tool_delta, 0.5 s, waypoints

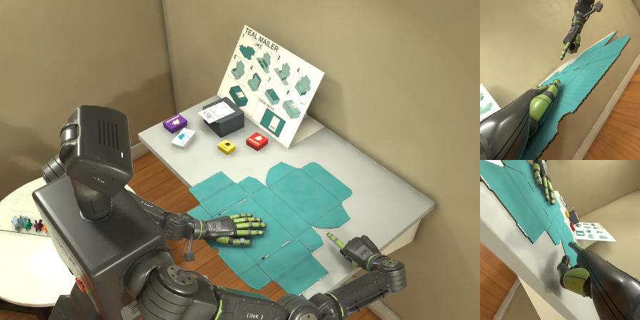R 324 1243 847, 16 88 44, -63 -25 74, 0, tips 32 83 87, 27 143 97, 5 40 64, -9 37 58, -21 38 55. L -21 1296 936, 47 88 11, -87 48 -15, 28, tips 55 -104 74, 27 -141 100, 4 -153 102, -17 -144 98, -40 -123 85. Base. Camera 2047, -1 70 71, 100 1 0

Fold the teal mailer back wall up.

R500500500500500500500t501500500i500500500m500500500r500500500l501500500 L495490512531487508501t503501500i500497496m500500500r500500500l500500500 B500500500
